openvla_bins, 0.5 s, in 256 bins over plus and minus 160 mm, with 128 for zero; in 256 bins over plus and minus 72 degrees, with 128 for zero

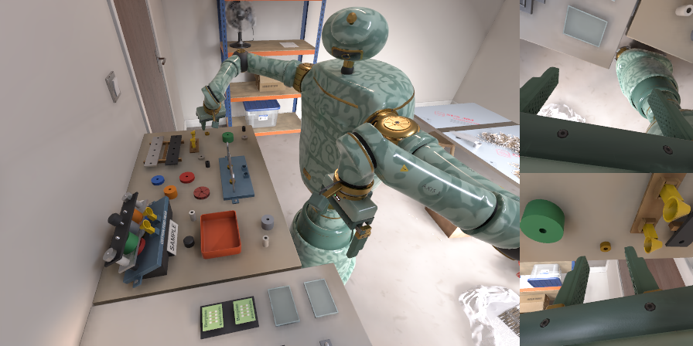R -222 -209 1099, -25 39 88, -87 31 -39, 45. L 168 124 549, -2 77 63, -32 -60 73, 110. Base. Camera 1528, 2 -77 -63

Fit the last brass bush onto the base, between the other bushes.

105 118 187 135 110 120 103 128 128 128 128 128 128 255 128 128 128
